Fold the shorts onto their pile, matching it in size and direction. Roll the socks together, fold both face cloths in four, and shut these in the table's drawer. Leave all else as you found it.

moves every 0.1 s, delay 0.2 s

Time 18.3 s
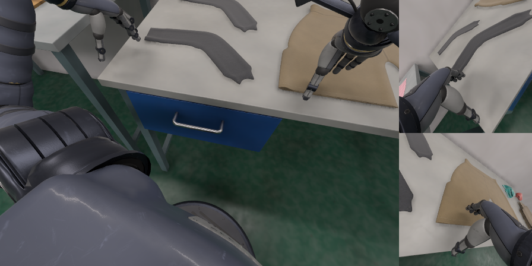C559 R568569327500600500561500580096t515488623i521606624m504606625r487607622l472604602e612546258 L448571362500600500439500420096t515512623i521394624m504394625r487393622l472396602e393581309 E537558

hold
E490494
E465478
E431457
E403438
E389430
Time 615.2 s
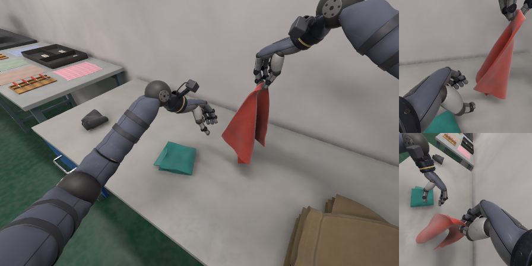C542 R550560372500600500436500577002t518539624i522556626m504554625r488549622l472551609e612541296 L513599370553581476459500409050t515486625i521421625m504421625r487421622l472418610e429596305 E500542

L507498501498500496500
L502499500
hold
hold
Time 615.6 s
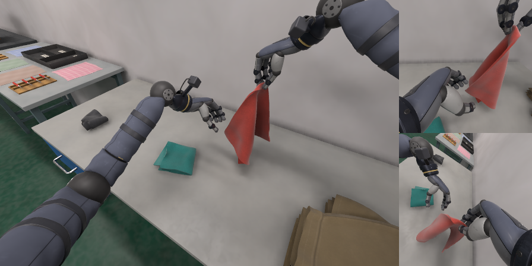C542 R550560372500600500436500577002t518539624i522556626m504554625r488549622l472551609e612541296 L519597371561574472458500409050t515486625i521421625m504421625r487421622l472418610e434597305 E500542

hold
hold
L499500500
hold
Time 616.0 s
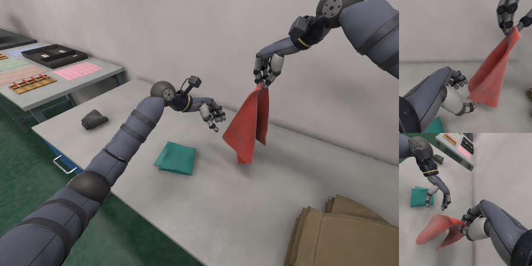C542 R550560372500600500436500577002t518539624i522556626m504554625r488549622l472551609e612541296 L519597371561574472459500409050t515486625i521421625m504421625r487421622l472418610e435597306 E500542

hold
hold
hold
hold
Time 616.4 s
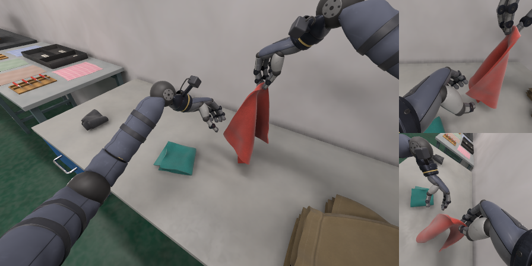C542 R550560372500600500436500577002t518539624i522556626m504554625r488549622l472551609e612541296 L519597371561574472459500409050t515486625i521421625m504421625r487421622l472418610e435597306 E500542

hold
hold
hold
hold
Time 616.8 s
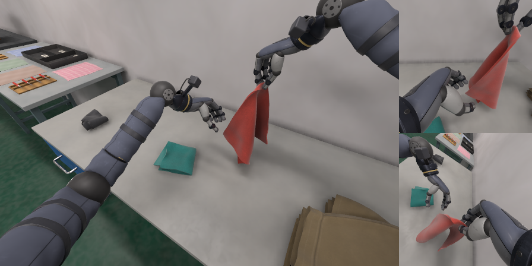C542 R550560372500600500436500577002t518539624i522556626m504554625r488549622l472551609e612541296 L519597371561574472459500409050t515486625i521421625m504421625r487421622l472418610e435597305 E500542

hold
hold
hold
hold
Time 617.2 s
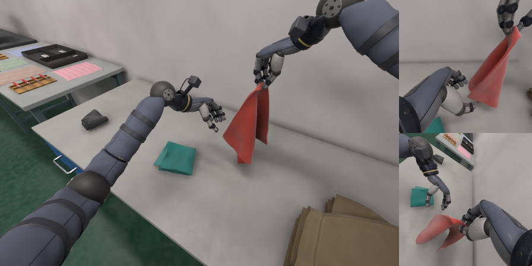C542 R550560372500600500436500577002t518539624i522556626m504554625r488549622l472551609e612541296 L519597371561574472459500409050t515486625i521421625m504421625r487421622l472418610e435597305 E500542

hold
hold
hold
hold
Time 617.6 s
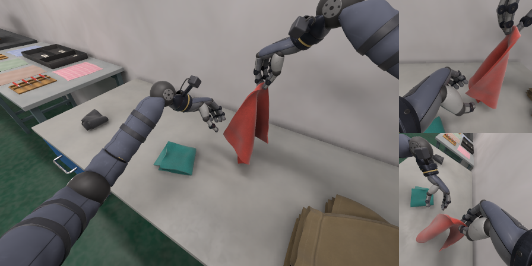C542 R550560372500600500436500577002t518539624i522556626m504554625r488549622l472551609e612541296 L519597371561574472459500409050t515486625i521421625m504421625r487421622l472418610e435597305 E500542

hold
hold
hold
hold
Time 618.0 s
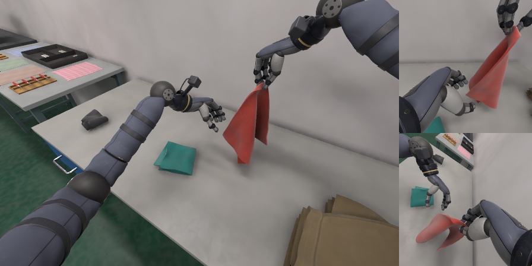C542 R550560372500600500436500577002t518539624i522556626m504554625r488549622l472551609e612541296 L519597371561574472459500409050t515486625i521421625m504421625r487421622l472418610e435597305 E500542

hold
hold
hold
hold
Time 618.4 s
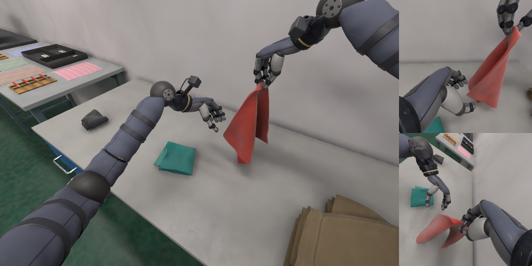C542 R550560372500600500436500577002t518539624i522556626m504554625r488549622l472551609e612541296 L519597371561574472459500409050t515486625i521421625m504421625r487421622l472418610e435597305 E500542

hold
hold
hold
hold
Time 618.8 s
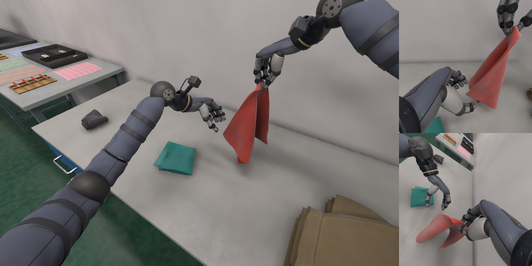C542 R550560372500600500436500577002t518539624i522556626m504554625r488549622l472551609e612541296 L519597371561574472459500409050t515486625i521421625m504421625r487421622l472418610e435597305 E500542

hold
L502503502500502500500t500498500i500501500r500503500l500503500
L504507504500504500500t500493499i500503500m500501500
L507511505500507500500t500497500m500503500l500502500
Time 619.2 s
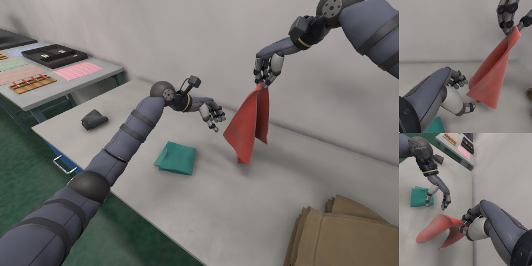C542 R550560372500600500436500577002t518539624i522556626m504554625r488549622l472551609e612541296 L519597371561574472458500409050t515486625i521421625m504421625r487421622l472418610e435597306 E500542

L508513506500509500500t500495500i500503500m500502500
L509515504500509500500t500501500i500501500m500502500
L509516501500508500500
L509515497500505500500i500499500
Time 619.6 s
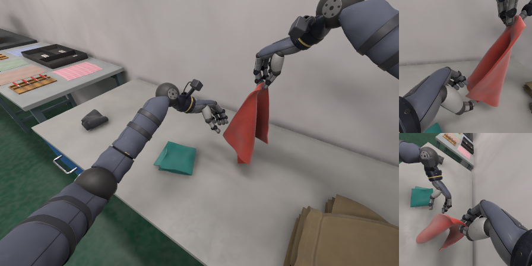C542 R550560372500600500436500577002t518539624i522556626m504554625r488549622l472551609e612541296 L521601373558574466449500414043t515481624i521424625m504423625r487423622l472421609e439595307 E500542

L509513494
L508511494
L506507495
hold
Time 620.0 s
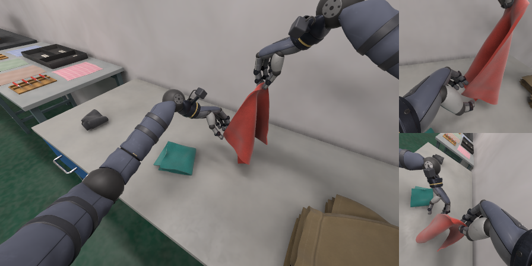C542 R550560372500600500436500577002t518539624i522556626m504554625r488549622l472551609e612541296 L526609372555574461443500418044t515482624i521424625m504424625r487423622l472421609e443596307 E500542

hold
hold
hold
Lt500496500i500505500m500504500r500504500l500503500
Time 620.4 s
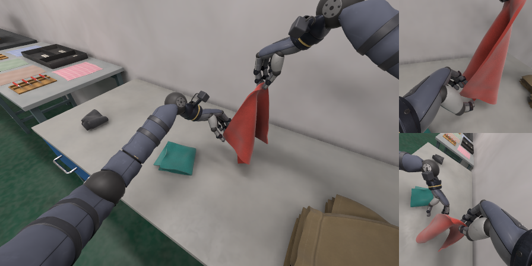C542 R550560372500600500436500577002t518539624i522556626m504554625r488549622l472551609e612541296 L527610371555574462443500418044t515482624i521424625m504424625r487423622l472421609e444598306 E500542

Lr500505500l500504500
L500500500t500496500i500505500m500504500r500505500
Lt500496500i500506500m500504500r500505500l500504500
Li500505500m500504500r500505500l500504500
Lt500497500i500506500m500504500r500505500l500504500
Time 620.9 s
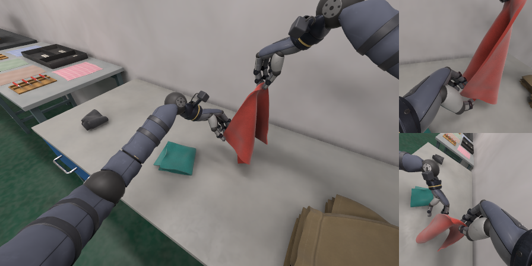C542 R550560372500600500436500577002t518539624i522556626m504554625r488549622l472551609e612541296 L527610371555574462443500418035t515478624i521429626m504428625r487429622l472425609e444597306 E500542

Lt500497500i500506500m500504500r500505500l500505500
Lt500496500i500506500m500504500r500505500l500505500
Lt500496500i500506500m500504500r500505500l500505500
Lt500496500i500506500m500504500r500505500l500506500
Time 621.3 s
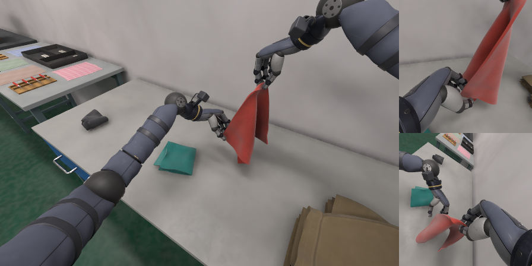C542 R550560372500600500436500577002t518539624i522556626m504554625r488549622l472551609e612541296 L527610371555574462443500418025t515475624i521437626m504433625r487435622l472431610e444597306 E500542

Lt500496500i500506500m500504500r500505500l500506500
Lt500496500i500506499m500504500r500505500l500506500
Lt500496500i500506499m500504500r500505500l500506500
Lt500496500i500505500m500504500r500505500l501506500
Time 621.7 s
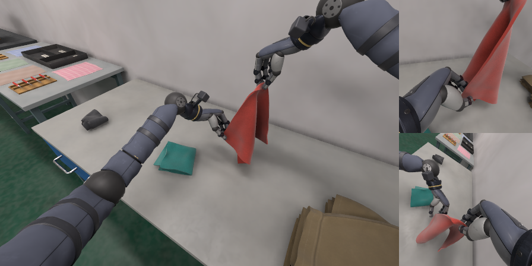C542 R550560372500600500436500577002t518539624i522556626m504554625r488549622l472551609e612541296 L527610371555574462443500418014t515470624i521444626m504438625r487441622l472438610e444597306 E500542

Lt500496500m500505500r500505500l501506500
Lt499495500i500505499m500505500r500506500l500506500
Lt499495500m500505500r500506500l500506500
Lt499494500m500505500l500505499
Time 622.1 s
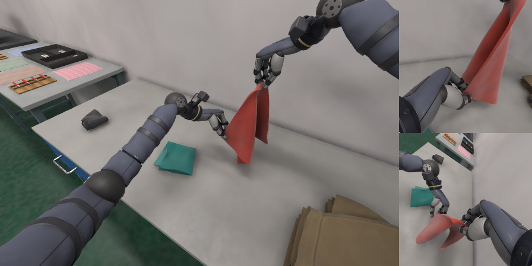C542 R550560372500600500436500577002t518539624i522556626m504554625r488549622l472551609e612541296 L527610371555574462443500418005t516466624i521448626m504443625r487447622l473444610e444597306 E500542

Lt500496500m500505500
Lt500497499i500503499m500506500
Lt500493498m500501499
Lt501487497i499506498m500502498
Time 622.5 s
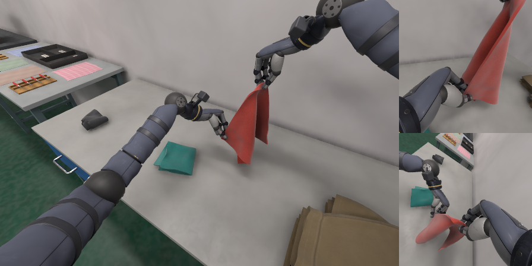C542 R550560372500600500436500577002t518539624i522556626m504554625r488549622l472551609e612541296 L527610371555574462443500418002t515466626i521449626m504448626r487453622l472451609e444597306 E500542

Lt501482495i499508497m500502498
Lt501480494i499510496m500504498
hold
hold
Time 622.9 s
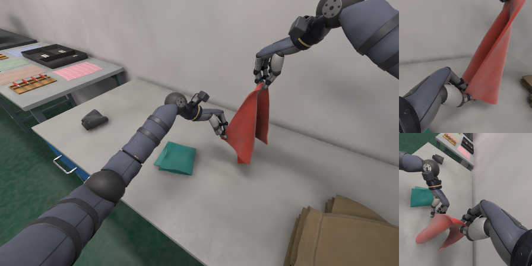C542 R550560372500600500436500577002t518539624i522556626m504554625r488549622l472551609e612541296 L527610371555574462443500418001t515464626i521449626m504448626r487453622l472451609e444597306 E500542

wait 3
R504502500499503502500t498515495i499490496 L497495500502498502500t502480493i498512495m501505497
R510505501498506504500m500495498 L493489500503496505500
R515507501496508506500 L490483500504493508500m501506497
R517509502495510507500l500499500 L489480500505491510500i499513495
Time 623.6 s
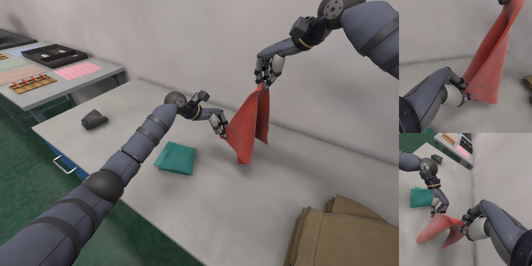C542 R551561372498600499438500579001t518539624i522556626m504555625r488549622l472551609e612541296 L526609371554576464445500417000t515463625i521448626m504448626r487453622l472451609e443597306 E500542

R518511502495512508500 L489479500506490510500
R517512502496512508500 L489478501506490511500e488484507
R515511502496512507500 L491478501505491512500
R513511502497511506500 L492479501504491512500
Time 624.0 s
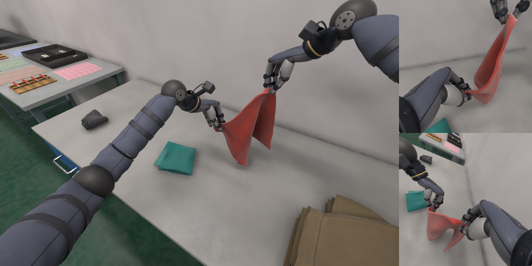C542 R558565372486599493452499588001t518539624i522556626m504555626r488549622l472550609e616545292 L521600372546586478457500410000t515463625i521448626m504448626r487453622l472451609e438594308 E500542

R512512501498511506500 L493479500504491512500
R512513501498510506500 L494479500504491512500
R511512501499510505500 L496479501503492513500
R511512501499510505500e509504489 L496480501503492513500
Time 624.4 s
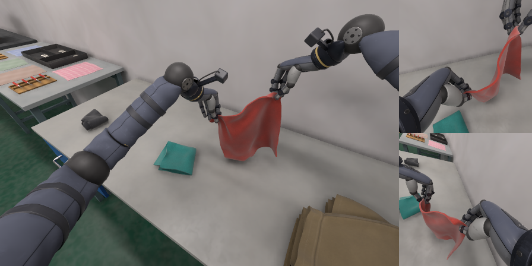C542 R563571373475597492468500595002t517539624i522556626m504555626r488549622l472550609e621548288 L516591373532594490470500404000t515463625i521448626m504448626r487453622l472451609e436585312 E500542

R509513501498510505500e507503491 L496480501503491513500
R508512500498510505500e507505491 L497481500503491512500
R506509500499508504500t500515494e506505492 L498485500502493510500
R503507500500505503500e504501494 L499489500501496507500
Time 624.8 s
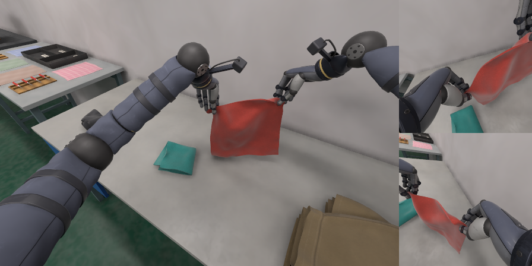C542 R567576374467594494483500598002t517539624i522556626m504555626r488549622l472550609e624550284 L514582374514599497484500401000t515463625i521448626m504448626r487453622l472451609e440574315 E500542

R501504500e502501497 L499495500501498503500
hold
L500500500500500500500
hold
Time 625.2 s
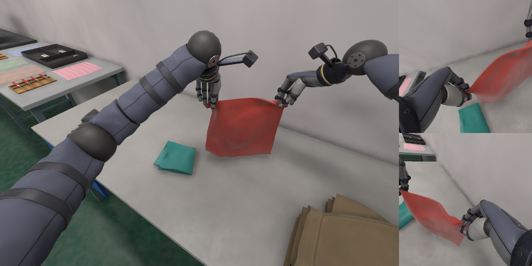C542 R569578374463593496489500599002t517539624i522556626m504555626r488549622l472550609e626552282 L513578374505600500490501401000t515463625i521448626m504448626r487453622l472451609e444568317 E500542

R500500500
hold
hold
hold
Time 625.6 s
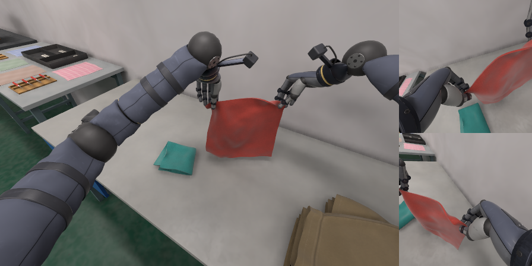C542 R569579374463593496489500599002t517539624i522555626m504555626r488549622l472550609e626552282 L513579374505600500490501401000t515463625i521448626m504448626r487453622l472451609e444568317 E500542

hold
hold
hold
hold
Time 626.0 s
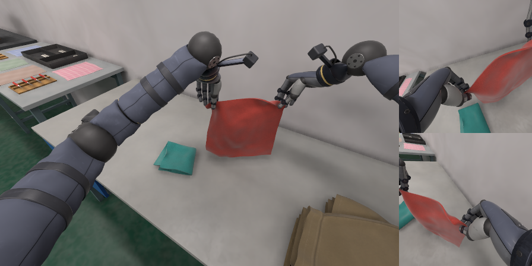C542 R569579374463593496489500599002t517539624i522555626m504555626r488549622l472550609e626552282 L513579374505600500490501401000t515463625i521448626m504448626r487453622l472451609e444568317 E500542

L499500500
hold
hold
hold
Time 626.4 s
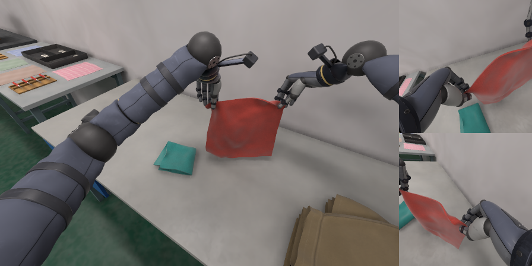C542 R569579374463593496489500599002t517539624i522555626m504555626r488549622l472550609e626552282 L513579374505600500490501401000t515463625i521448626m504448626r487453622l472451609e444568317 E500542

hold
hold
hold
hold
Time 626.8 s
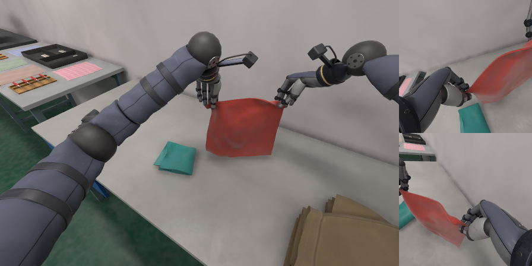C542 R569579374463593496489500599002t517539624i522555626m504555626r488549622l472550609e626552282 L513579374505600500490501401000t515463625i521448626m504448626r487453622l472451609e444568317 E500542

hold
hold
hold
hold
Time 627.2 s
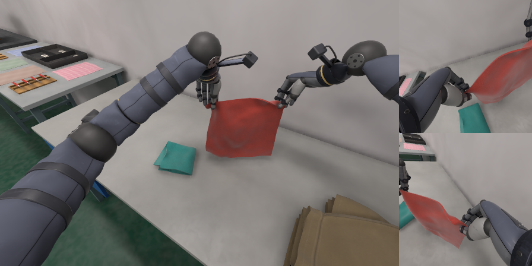C542 R569579374463593496489500599002t517539624i522555626m504555626r488549622l472550609e626552282 L513579374505600500490501401000t515463625i521448626m504448626r487453622l472451609e444568317 E500542

hold
hold
hold
hold
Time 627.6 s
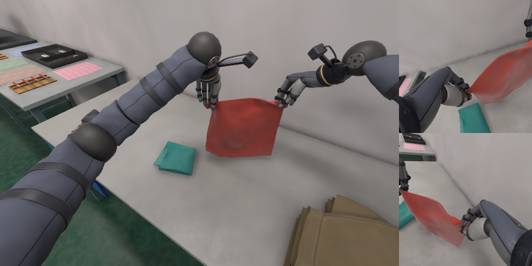C542 R569579374463593496489500599002t517539624i522555626m504555626r488549622l472550609e626552282 L513579374505600500490501401000t515463625i521448626m504448626r487453622l472451609e444568317 E500542

hold
R500504497500499499500 L499505497500502500500
R501510493500498497500 L499510493500503500500
R501515488502498497500 L499515488501502500500
R500518483503499499500 L499518484502501500500
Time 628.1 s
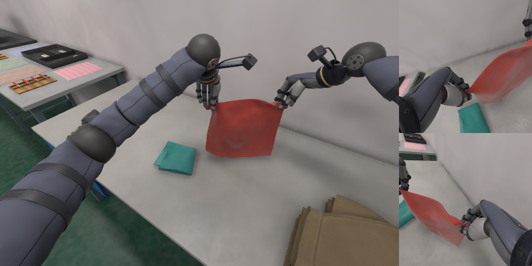C542 R569580373464593496488500599002t517539624i522555626m504555626r488549622l472550609e626552282 L513580373505600500488500401000t515463625i521448626m504448626r487453622l472451609e444569316 E500542

R500519480504500500500 L500519481503501500500e485510497
R500518480504500500500 L500518479504501501500e483506497
R499518480504500500500 L499517479504500500500e485509496
R499518480504500500500 L500518480503500500500e489513495
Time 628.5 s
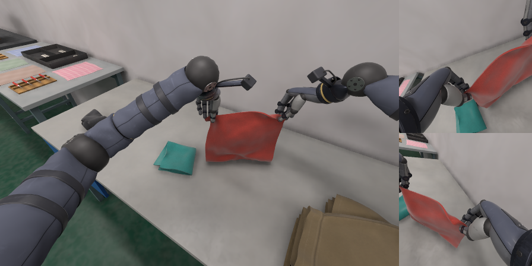C542 R569587367466594499487496599002t517539624i522556626m504555626r488549622l472550609e630555275 L513587367505600503486503401000t515463625i521448626m504448626r487453622l472451609e439575315 E500542

R500518479503500500500 L500518480503500500500e492514495
R500517479503500500500 L500518479504500500500e492515494
R500518479504500500500 L500518479504500500500e493514494
R500518479504500500500 L500517479504500500500
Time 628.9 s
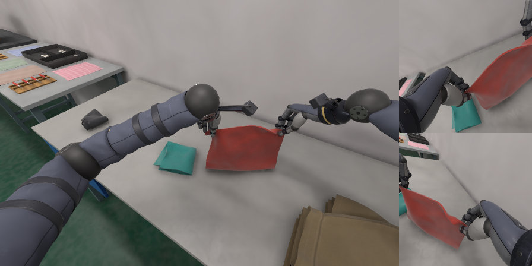C542 R569595358466594505487490599002t517539624i522556626m504555626r488549622l472550609e635557266 L513595358505599509486510401000t515463625i521448626m504447626r487453622l472451609e433580313 E500542

R500517479504500501500 L500517479504500500500
R500517479505500500500 L499518479504500500500
R500518479505500500500 L499518479504500500500
R499517480504499500500 L500516480504500500500
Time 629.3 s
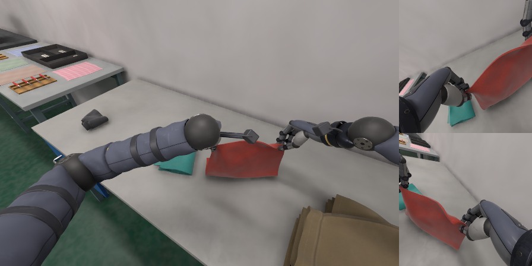C542 R569604348466593512487483598001t517539624i522556626m504555626r488549622l472550609e638559256 L513604348505598516486517403000t515463625i521448626m504447626r487453622l472451609e431586310 E500542

R499513484503499500500 L500513484503500501500
R500509489502500500500 L500510489502500501500
R500505494 L500505495
Lt502480493
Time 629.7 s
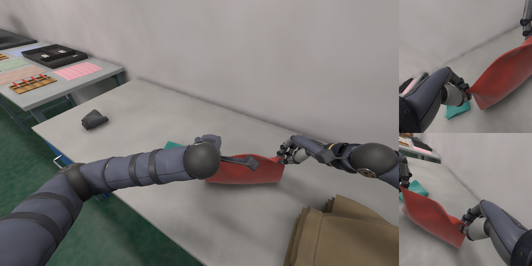C542 R569611341466593517486477596001t517539624i522556626m504555626r488549622l472550609e639559248 L513610340505597522486523404000t515463625i521448626m504447626r487453622l472451609e429592308 E500542

hold
R500499500501500500500
R500499500 L500499500501500500500
hold
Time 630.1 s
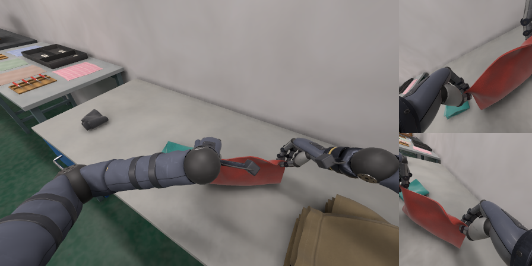C542 R569611340466592518486477596001t517539624i522556626m504555626r488549622l472550609e640559247 L513611339505597522486523404000t515463625i521448626m504447626r487453622l472451609e429593307 E500542

hold
L500500500
R500500500
R500503498501500500500 L500504497501500499500
R500508495502500499500 L500508495502501499500
R500513491503499499500 L500513492503501499500e494506496
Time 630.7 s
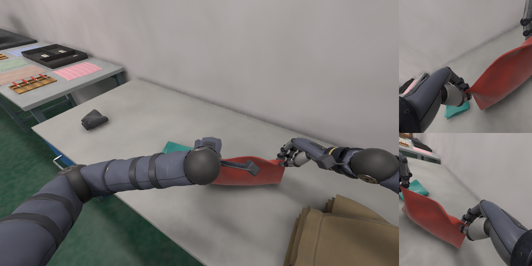C542 R569611340466592518486476596001t517539624i522556626m504555626r488549622l472550609e640559247 L513611339505597523486524404000t515463625i521448626m504447626r487453622l472451609e429593307 E500542

R500516489504499498500 L499516489504501498500e492508494
R500518488505499498500 L499518488504502498500
R500518488505499498500 L500518488504502498500
R500514490504499499500 L500515491503501498500
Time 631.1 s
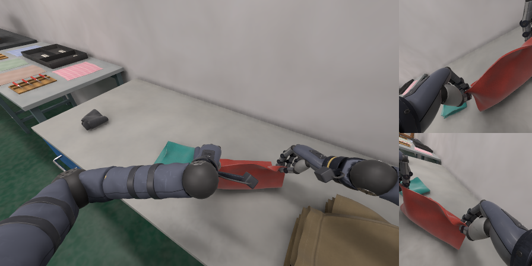C542 R569616336468592522485472595001t517539624i522556626m504555626r488549622l472550609e640559244 L513616336507596528485528405000t515463625i521448626m504447626r487453622l472451609e427596305 E500542

R500510493503499499500 L500511493502501499500
hold
L500501499
R500500500
